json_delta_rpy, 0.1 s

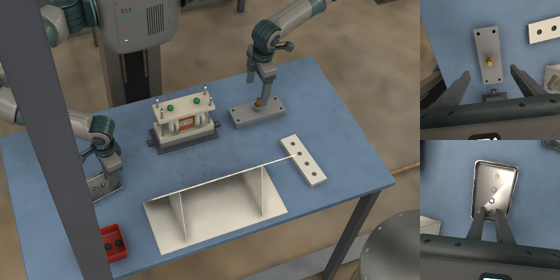R 552 -269 898, 0 0 -100, -98 -19 0, 24. L 470 280 1012, 0 -1 -100, 100 -3 0, 99. Base. Camera 1532 -394 2420, -53 26 -81, 39 92 3

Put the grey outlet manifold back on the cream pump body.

{"right": {"position": {"x": 0.0, "y": 0.4, "z": 0.1}}}
